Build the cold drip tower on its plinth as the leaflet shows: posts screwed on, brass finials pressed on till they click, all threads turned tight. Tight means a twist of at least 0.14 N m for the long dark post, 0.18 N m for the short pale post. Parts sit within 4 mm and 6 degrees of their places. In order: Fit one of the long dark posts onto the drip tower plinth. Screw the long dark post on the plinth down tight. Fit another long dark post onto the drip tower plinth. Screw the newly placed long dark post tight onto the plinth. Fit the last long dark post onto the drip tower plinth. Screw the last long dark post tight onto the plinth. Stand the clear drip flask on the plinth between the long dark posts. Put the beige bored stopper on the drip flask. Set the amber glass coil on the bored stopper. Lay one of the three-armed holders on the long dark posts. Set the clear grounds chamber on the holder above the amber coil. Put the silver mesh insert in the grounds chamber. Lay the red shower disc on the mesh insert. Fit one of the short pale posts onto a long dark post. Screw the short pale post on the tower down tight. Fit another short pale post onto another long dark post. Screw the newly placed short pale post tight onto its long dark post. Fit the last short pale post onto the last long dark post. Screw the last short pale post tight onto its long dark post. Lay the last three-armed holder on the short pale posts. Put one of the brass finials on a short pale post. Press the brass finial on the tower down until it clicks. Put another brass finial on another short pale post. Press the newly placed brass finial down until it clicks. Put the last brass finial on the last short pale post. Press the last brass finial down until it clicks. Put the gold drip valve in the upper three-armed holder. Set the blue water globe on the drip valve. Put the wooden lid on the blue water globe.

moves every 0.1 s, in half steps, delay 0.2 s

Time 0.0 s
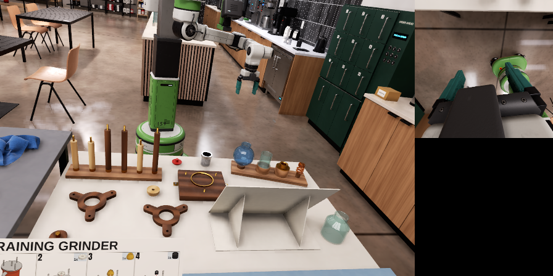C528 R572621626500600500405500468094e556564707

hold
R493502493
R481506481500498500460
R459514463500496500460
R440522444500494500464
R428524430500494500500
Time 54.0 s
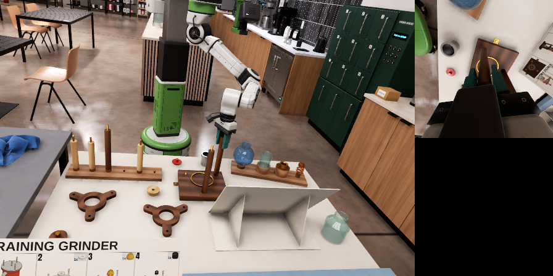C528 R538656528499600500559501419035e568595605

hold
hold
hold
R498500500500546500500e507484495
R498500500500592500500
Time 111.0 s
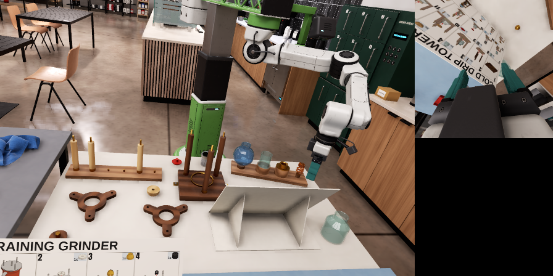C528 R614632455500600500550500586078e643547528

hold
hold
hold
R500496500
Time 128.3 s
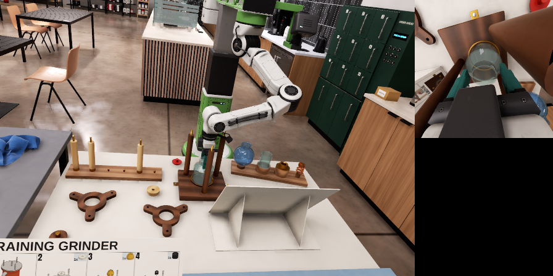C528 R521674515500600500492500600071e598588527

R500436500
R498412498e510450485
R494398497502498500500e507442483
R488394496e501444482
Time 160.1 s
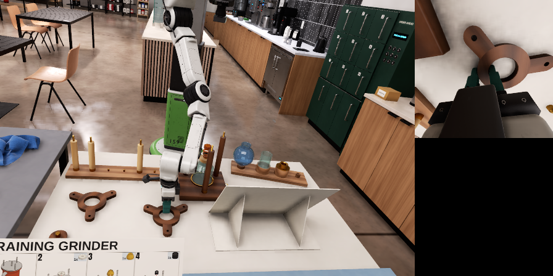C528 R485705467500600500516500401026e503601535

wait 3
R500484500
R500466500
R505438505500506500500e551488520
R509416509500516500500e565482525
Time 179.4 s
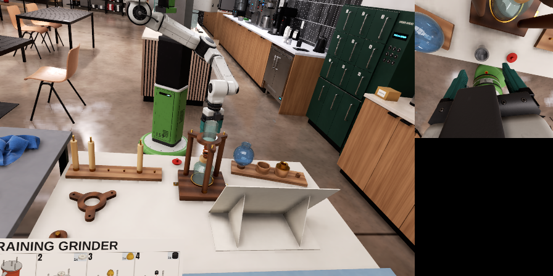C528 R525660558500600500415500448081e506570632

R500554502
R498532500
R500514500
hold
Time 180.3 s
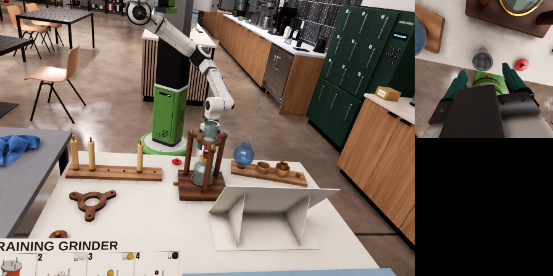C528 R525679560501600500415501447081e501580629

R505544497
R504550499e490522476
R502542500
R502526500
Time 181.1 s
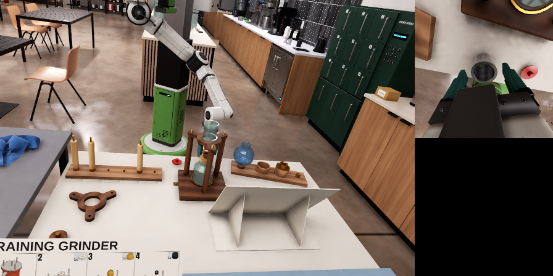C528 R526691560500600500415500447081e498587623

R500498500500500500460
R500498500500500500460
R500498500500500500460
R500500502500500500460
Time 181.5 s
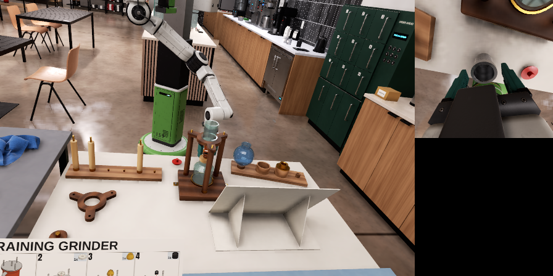C528 R526691560500600500415500447073e498587623

R500500500500500500460
R500500500500500500490
R500500500500500500490
R500500500498500500490
hold
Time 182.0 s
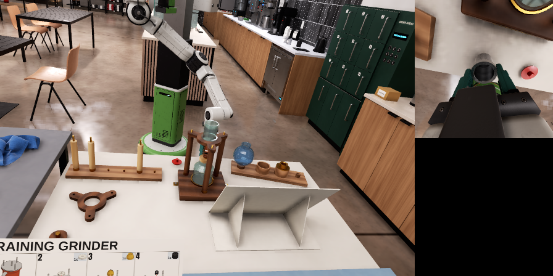C528 R526691560500600500415500447055e498587623

R500500500500500500500
hold
hold
hold
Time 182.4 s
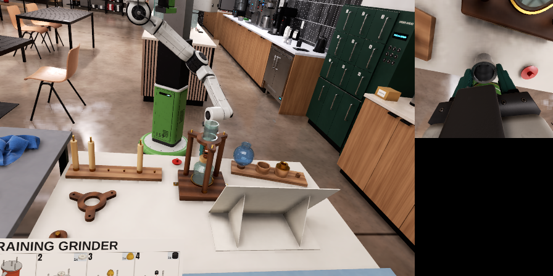C528 R526691560500600500415500447055e498587623

hold
R500484500
R500466500
R500436500
R498412498e523450530
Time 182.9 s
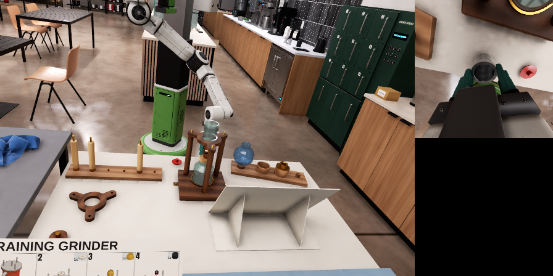C528 R526689560500600500415500447055e498586624

R501396496500502500500e525442530
R499394492e524442524
R498394488500502502500e524442516
R499394484500504502500
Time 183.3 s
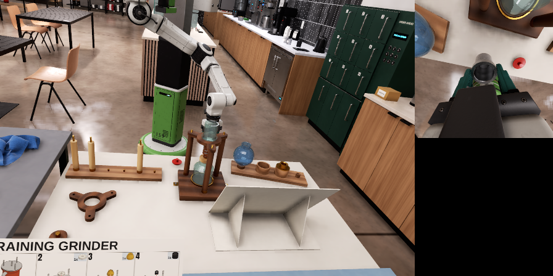C528 R526670559500600500415500447055e503577630

R499394482
R498394477500504500500
R497396471500506500500e520442489
R495398467502508500500e520442479
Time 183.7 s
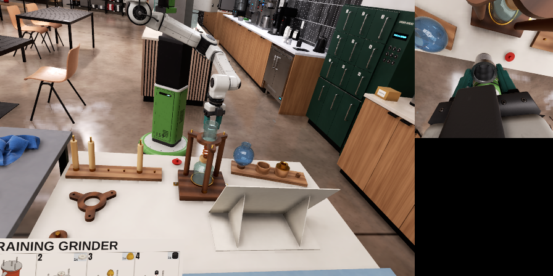C528 R526647556500600499414499449055e507565633

R496400461502508500500e519442473
R497402457500510500500e515450468
R496406449500512500500e514450462
R495410442500512500500e512454449
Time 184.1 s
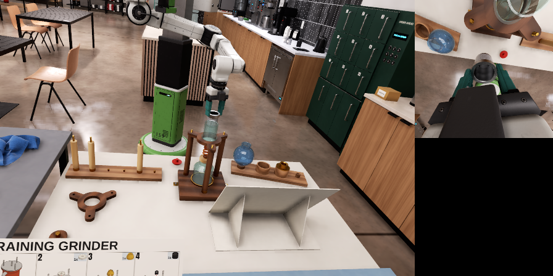C528 R525625548500600500411500454055e511553629

R494416436500514500500e510458441
R493422428500516500500e507458434
R491436419500516500500e504464424
R492452414500518500500e497474418
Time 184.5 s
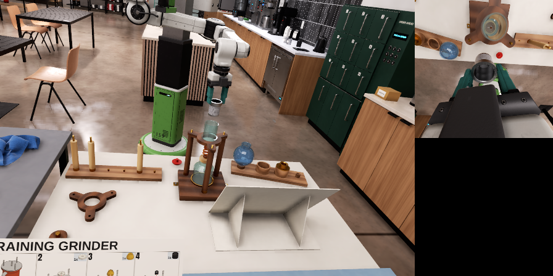C528 R524606535500600500407500464055e514543619

R492480424500516500500e494492424
R495506441498514500500e493504440
R496526465e495514467
R498522486
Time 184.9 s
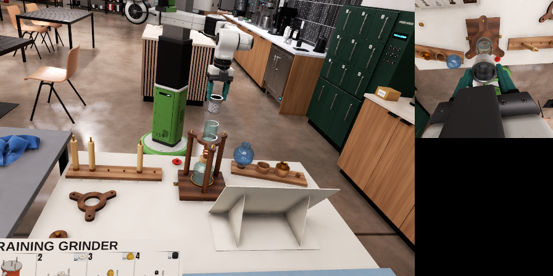C528 R522598518499600500403500475055e514537602

hold
hold
hold
R500500500
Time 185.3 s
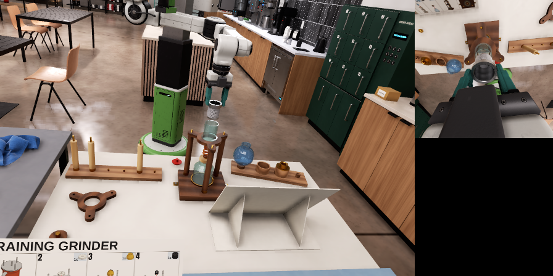C528 R521602515500600500403500477055e513539597

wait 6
R500512500
R500524500
R500532500
R500532500
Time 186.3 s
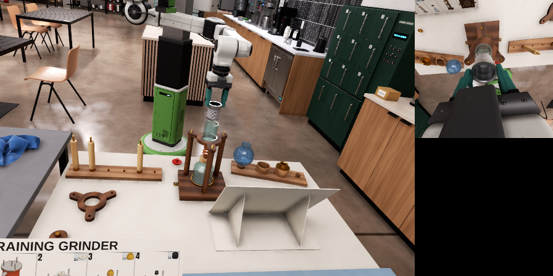C528 R521604515500600500403499477055e513540597

R498532500
R498532500
R500532500
R500534500e498510498
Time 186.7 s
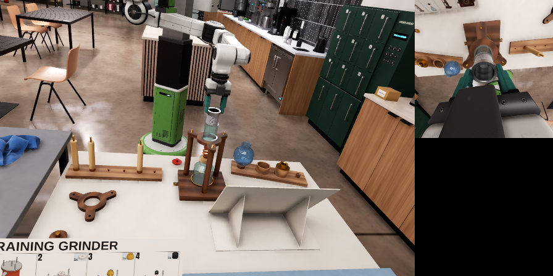C528 R521611515500600500403500477055e512544597

R500532500e498510498
R500532500
R500528502
R500522502
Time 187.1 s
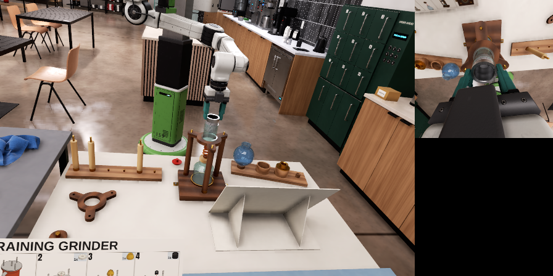C528 R521619515500600500403500477055e512547596

R500512500500502498500
hold
R498502500500500500500
hold
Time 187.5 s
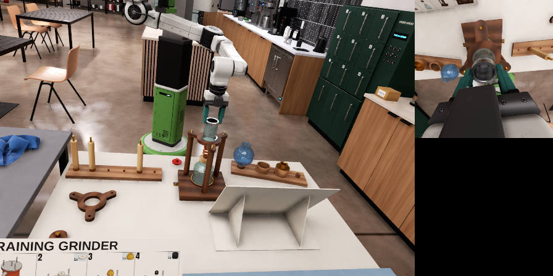C528 R522622515500600500402500478055e512550596

R500502500500500500518
hold
hold
hold
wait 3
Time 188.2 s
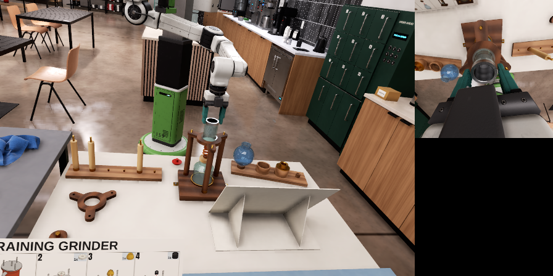C528 R522623515500600500403500478066e511550596

hold
R498486502
R495470507500500500467
R482456521
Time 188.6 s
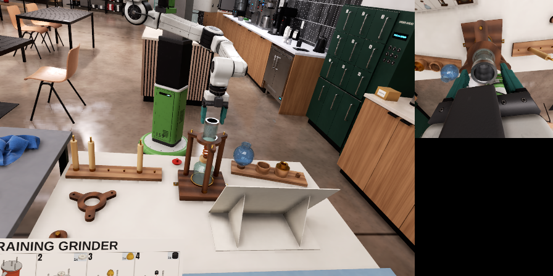C528 R521622515500600500402500478073e511550596

R470454538500502500500
R452474557500506500500e509480558
R440502571502506500500e505496568
R437528575502506500500e501512569
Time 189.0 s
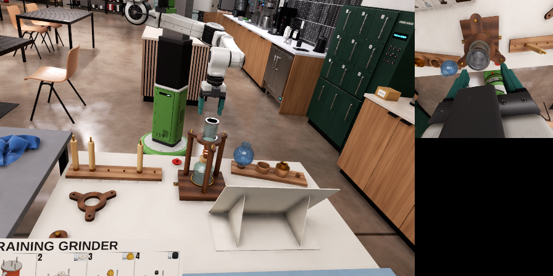C528 R517614521500600499402500479073e513546601

R440548571e496526560
R445560564500504502500e493532554
R448568558500506502500
R453576555
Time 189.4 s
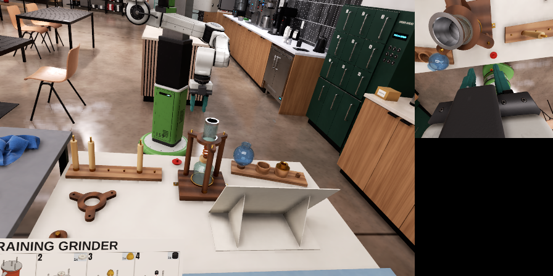C528 R504621536501600500402501483040e513548616

R457582550502504500500
R463588543
R468592537500502500500e484544522
R473594532500502500500
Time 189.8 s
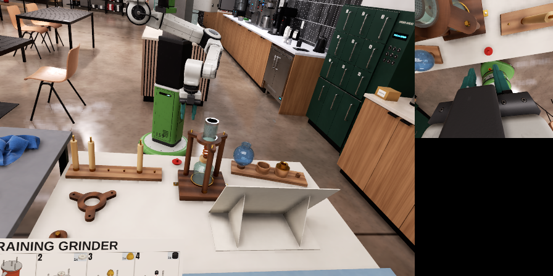C528 R494638548500600500401500486040e511557625

R477596527500502500500
R483600519500502500500
R490602515
R492602509
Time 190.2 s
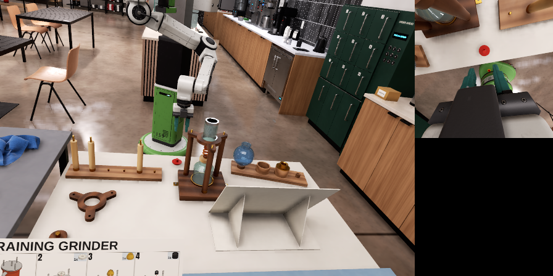C528 R489659554500600500401500487040e507568628

R495598505
R498584502
R500566500
R500546500
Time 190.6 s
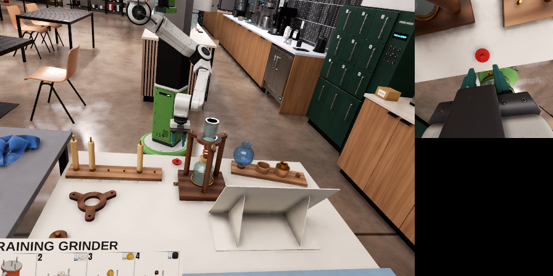C528 R487680556500600501401500488040e502580627

R500528500
hold
R500502500
hold
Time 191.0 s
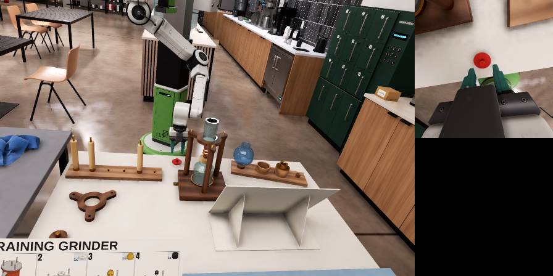C528 R487689556500600500401500488040e498586625

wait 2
R504514501
R506530501
R504544501500500502500
R504550501
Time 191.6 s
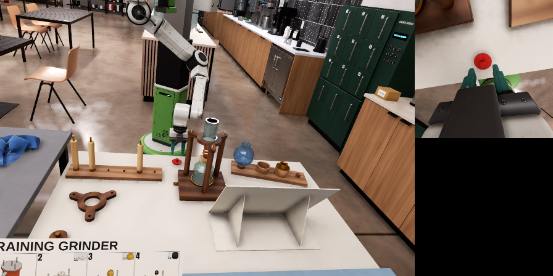C528 R488692556500600500401500488040e498587624

R502544500
R502528500
R500512500
hold
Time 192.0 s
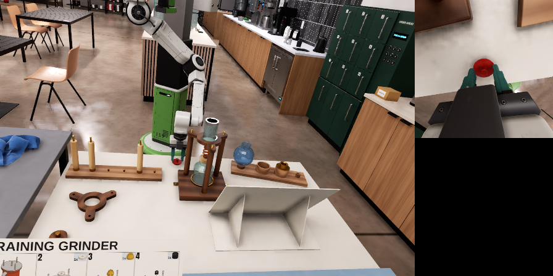C528 R488701556499600500401499488040e494592622

hold
R500498500500500500460
hold
R500500500
hold
